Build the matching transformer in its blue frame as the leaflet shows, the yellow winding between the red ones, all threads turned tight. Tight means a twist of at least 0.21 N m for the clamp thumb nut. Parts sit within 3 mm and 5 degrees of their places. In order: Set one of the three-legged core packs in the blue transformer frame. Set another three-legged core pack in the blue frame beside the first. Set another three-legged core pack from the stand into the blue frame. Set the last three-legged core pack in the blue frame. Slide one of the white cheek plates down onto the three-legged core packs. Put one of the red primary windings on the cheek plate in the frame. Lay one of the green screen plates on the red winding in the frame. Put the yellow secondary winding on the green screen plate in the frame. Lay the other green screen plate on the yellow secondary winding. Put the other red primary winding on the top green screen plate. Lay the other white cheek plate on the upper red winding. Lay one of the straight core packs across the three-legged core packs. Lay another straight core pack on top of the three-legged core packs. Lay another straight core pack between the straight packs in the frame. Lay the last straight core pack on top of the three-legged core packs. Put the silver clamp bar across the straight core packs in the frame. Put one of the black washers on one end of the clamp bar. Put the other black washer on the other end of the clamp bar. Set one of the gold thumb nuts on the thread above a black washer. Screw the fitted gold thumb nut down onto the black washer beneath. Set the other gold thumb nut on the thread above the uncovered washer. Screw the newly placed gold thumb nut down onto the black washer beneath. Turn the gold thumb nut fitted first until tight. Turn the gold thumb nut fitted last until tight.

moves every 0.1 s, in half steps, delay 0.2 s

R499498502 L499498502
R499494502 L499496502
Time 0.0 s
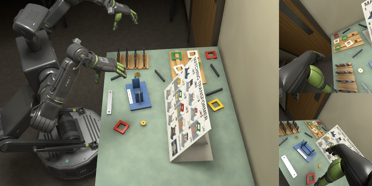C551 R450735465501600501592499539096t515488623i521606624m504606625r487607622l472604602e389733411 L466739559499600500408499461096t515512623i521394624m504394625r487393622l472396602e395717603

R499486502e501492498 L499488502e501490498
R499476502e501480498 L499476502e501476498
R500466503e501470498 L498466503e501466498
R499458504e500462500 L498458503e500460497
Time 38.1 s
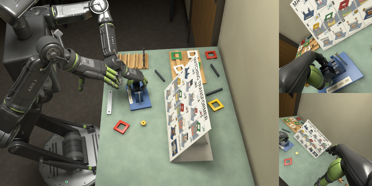C551 R451684410501600501598499521096t515488623i521606624m504606625r487607622l472604602e380682368 L476795497499600501402499483041t515482625i523425625m506425626r490460566l478461559e436713560

L505498504t500487500i500512500m500512500
L503496502t500498499i500500499m500501499
Lt501493497i500500499m500501497r500500498l501500499e501494496
L502496501t502484494i499503498m500504496r500500497l501500497
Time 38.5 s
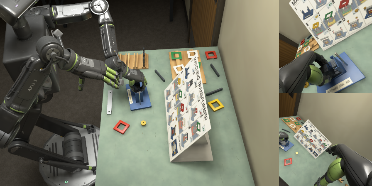C551 R451683409501600501598499521096t515488623i521606624m504606625r487607622l472604602e380682368 L477795497499600501402499483022t515473625i523435626m506435626r490460566l478461559e436713560

L502494501t502478492i499508497m500508496
L503492502t502480493m500508497r500500497
L506492502t502478493i499510498m500511497r500500497l500500498
Ll500500498
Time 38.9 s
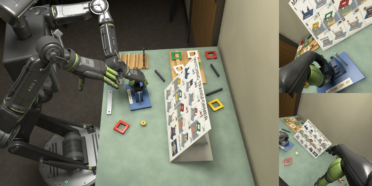C551 R451684409501600501598499521096t515488623i521606624m504606625r487607622l472604602e380682367 L478795497498600501401499483019t515469623i523435624m506435624r490460563l479461556e436713560

L503496502t502478492i499509498r500500497l500499498
L500498503t501488496i500504498m499504498r500500499
L499498502t500499499i500499499m500499499r500500501l500500501
Lt500502500i500497500m500497500
Lt500503500i500496500m500496500
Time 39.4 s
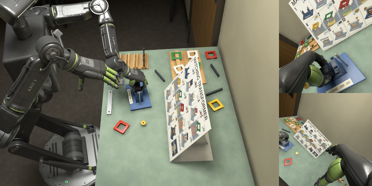C551 R451683410501600501598499521096t515488623i521606624m504606625r487607622l472604602e380682367 L478795497499600501401499483019t515471624i523437624m506437624r490460560l479460554e436713560

hold
Li500499500
L496498502i500501500
hold
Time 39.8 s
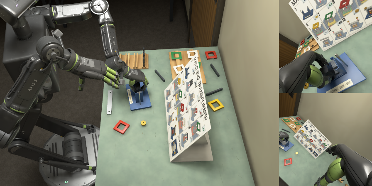C551 R451684409501600501598499521096t515488623i521606624m504606625r487607622l472604602e381682367 L478795497499600501402499483026t515474624i523433624m506433624r491460561l479460555e436713560

Lt500501500i500500501r500500501l500500501
Lt500502501i500498501m500498501r500500502l500500502
L497494500i500497501l501501502
L497474500i500497500m500498501r500500502l501501502
L499448502t500501500r500500502l500500502
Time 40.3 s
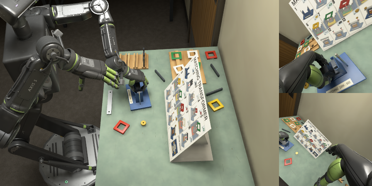C551 R451684409501600501598499521096t515488623i521606624m504606625r487607622l472604602e380682367 L478795497499600501402499483029t515476624i523432625m506431625r491460563l479461557e436713560

L498420503m500499500e495448509
L498406509t500495500i500504500m500505500r499499502l500500502e492438514
L502416537500504500500i500504500m500505500e483444545
L506438570500506500500r500500501e476460567
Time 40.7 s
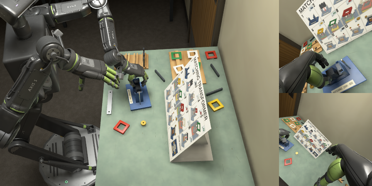C551 R451683409501600501598499521096t515488623i521606624m504606625r487607622l472604602e380682367 L478780498499600501402499483030t515476625i523431625m506431625r490460565l479461559e435703563

L510464596500508500500t500497499i500501500m500501500e468472584
L510484606500510500500t501492498i500503500m500503499r500500498l500500498
L510496609500510500500t500498499i500499500m500501500r499500500l500500499
L511504607500510500500t500496499i500501499m500502499r500500499
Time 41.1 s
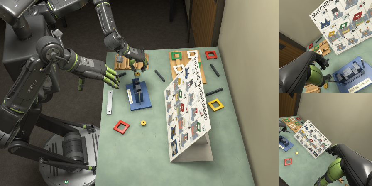C551 R451683410501600501598499521096t515488623i521606624m504606625r487607622l472604602e380682367 L480772516499600501401499488020t515470624i523434625m506435625r490460566l479461560e428697580

L511510607500510500500t499504501i501500500m500499501r500500501l500500501e453506575
L511516607500508500500e452504566
L511520604500508500500i500500501
L511526604500508500500
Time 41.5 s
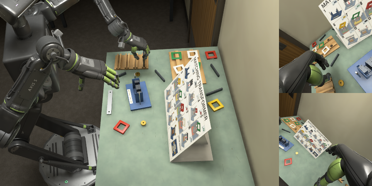C551 R451684410501600501598499521096t515488623i521606624m504606625r487607622l472604602e381683367 L483774538499600501400499495019t515470624i524435625m506436625r490460566l478461560e418698597

L509532603500508500500
L510536596500508500500e464520538
L505522559e480510520
Le492500507
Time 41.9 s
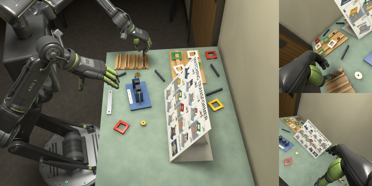C551 R451683410501600501598499521096t515488623i521606624m504606625r487607622l472604602e381682367 L485781559498600500400498502020t515471624i524435625m506436626r490460566l478461560e409703608

L497498500
hold
hold
hold
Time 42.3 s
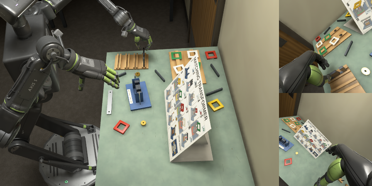C551 R451684409501600501598499521096t515488623i521606624m504606625r487607622l472604602e381683367 L486782562498600501400498502020t515471624i524435625m506436626r490460566l478461560e408703608

L499520502
L499540502
L497544500
L497532500
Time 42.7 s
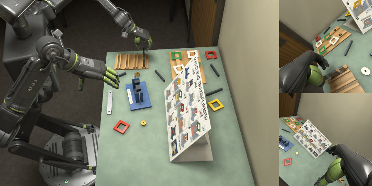C551 R451683410501600501598499521096t515488623i521606624m504606625r487607622l472604602e381682367 L486786562498600501400498502020t515471624i524435625m506436626r490460566l478461560e409705608

L497522500
L497514500
L499506502
hold
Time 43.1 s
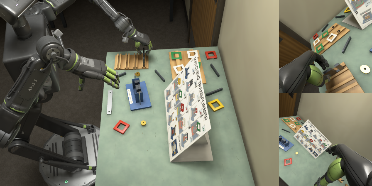C551 R451683410501600501598499521096t515488623i521606624m504606625r487607622l472604602e381682367 L486792562498600501400498502020t515471624i524435625m506436626r490460566l478461560e410709608

hold
Lt500495500i500505500m500506500
hold
Li500506500m500506500
Lt500496500i500506500m500506500
